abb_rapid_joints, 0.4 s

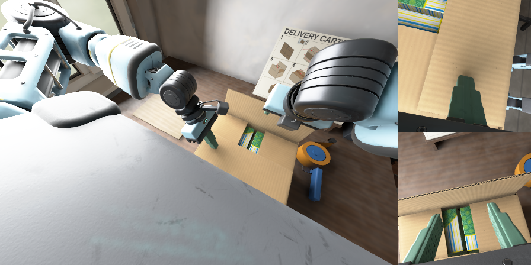R joints 116 21 -84 121 65 -99 96, 457 -37 300, 56 0 -83, 1 -100 0, 60. L joints 122 52 -113 135 90 -43 -10, 344 97 186, 1 -53 -85, -100 -1 -1, 0. Torso joints 453. Base. Head 31 57. Camera 145 35 575, 46 28 -84, 51 -86 0
T_ROB_R: MoveAbsJ [116.3,21.1,-83.7,120.9,64.6,-99.3,95.7], vmax, fine, tool0;
T_ROB_R: g_MoveTo 59.8;
T_ROB_L: MoveAbsJ [122.3,52.0,-113.1,135.0,90.3,-43.2,-10.3], vmax, fine, tool0;
T_ROB_L: g_MoveTo 0.0;
Set_torso [453.2];
Set_base [0.0,0.0,0.0];
Set_head [30.7,57.3];

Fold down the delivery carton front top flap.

T_ROB_R: MoveAbsJ [117.2,23.0,-90.7,119.3,45.8,-93.6,94.5], vmax, fine, tool0;
T_ROB_L: MoveAbsJ [122.4,51.9,-113.2,135.0,90.4,-43.6,-10.2], vmax, fine, tool0;
T_ROB_L: g_MoveTo 0.2;
Set_torso [452.0];
